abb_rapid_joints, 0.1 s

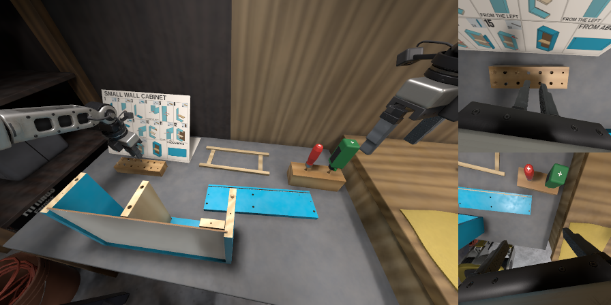R joints 122 73 -100 114 107 -105 -153, 359 -330 341, 0 0 -100, 26 -97 0, 109. L joints 90 48 -114 64 -81 60 -5, 564 379 103, 16 -1 -99, -33 -94 -4, 20. Torso joints 465. Base. Head 0 44. Camera 122 0 542, 72 0 -70, 0 -100 0
T_ROB_R: MoveAbsJ [121.5,73.2,-99.8,114.0,106.5,-104.9,-152.8], vmax, fine, tool0;
T_ROB_R: g_MoveTo 109.2;
T_ROB_L: MoveAbsJ [89.9,47.5,-113.8,63.8,-80.7,59.6,-4.7], vmax, fine, tool0;
T_ROB_L: g_MoveTo 20.2;
Set_torso [465.1];
Set_base [0.0,0.0,0.0];
Set_head [0.0,44.1];

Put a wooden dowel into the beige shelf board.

T_ROB_R: MoveAbsJ [121.5,73.3,-99.9,114.0,106.5,-104.9,-152.8], vmax, fine, tool0;
T_ROB_L: MoveAbsJ [85.0,43.1,-111.3,48.7,-76.0,58.8,-2.8], vmax, fine, tool0;
Set_base [-0.1,-0.1,0.0];
